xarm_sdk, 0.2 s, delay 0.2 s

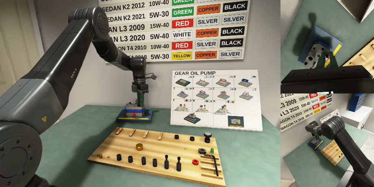R 744 -86 95, 0 0 -100, -75 -66 0, 15. Base. Camera -94 -308 410, 93 25 -28, 24 -97 -5
arm.set_servo_cartesian([744.3, -86.5, 95.3, 180.0, 0.3, -48.7])
arm.set_gripper_position(114)
base.move(0.0, 0.0, 0.0)

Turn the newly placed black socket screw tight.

arm.set_servo_cartesian([744.3, -86.5, 95.2, 180.0, 0.3, -52.2])
arm.set_gripper_position(0)
base.move(0.1, 0.0, 0.0)
